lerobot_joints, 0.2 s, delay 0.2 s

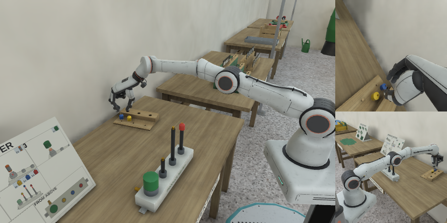R joints 29 72 25 7 54 -58, 879 -369 80, 8 -11 -99, 100 4 7, 31, tips 21 40 176, 33 92 178, 9 93 178, -14 57 94, -30 55 85. Torso joints 475. Base. Camera 585 794 697, 3 -88 -48, -100 -4 1
{"j1.pos": 29.0, "j2.pos": 71.8, "j3.pos": 24.6, "j4.pos": 7.3, "j5.pos": 54.3, "j6.pos": -57.6, "grip.pos": 23, "thumb_x.pos": 21.1, "thumb_y.pos": 40.3, "thumb_z.pos": 176.4, "index_x.pos": 33.3, "index_y.pos": 92.2, "index_z.pos": 178.0, "middle_x.pos": 8.7, "middle_y.pos": 92.5, "middle_z.pos": 177.6, "ring_x.pos": -13.7, "ring_y.pos": 56.8, "ring_z.pos": 94.1, "little_x.pos": -30.5, "little_y.pos": 55.3, "little_z.pos": 84.5, "t1.pos": 475.4, "forward.pos": 0.0, "left.pos": 0.0, "turn_left.pos": 0.0}

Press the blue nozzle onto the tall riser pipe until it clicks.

{"j1.pos": 29.1, "j2.pos": 80.6, "j3.pos": 10.3, "j4.pos": 4.2, "j5.pos": 60.1, "j6.pos": -57.1, "grip.pos": 22, "thumb_x.pos": 21.0, "thumb_y.pos": 40.4, "thumb_z.pos": 176.4, "index_x.pos": 33.5, "index_y.pos": 92.8, "index_z.pos": 178.0, "middle_x.pos": 8.6, "middle_y.pos": 92.6, "middle_z.pos": 177.5, "ring_x.pos": -13.7, "ring_y.pos": 56.8, "ring_z.pos": 94.2, "little_x.pos": -30.2, "little_y.pos": 55.3, "little_z.pos": 84.6, "t1.pos": 475.8, "forward.pos": -0.1, "left.pos": 0.0, "turn_left.pos": 0.0}
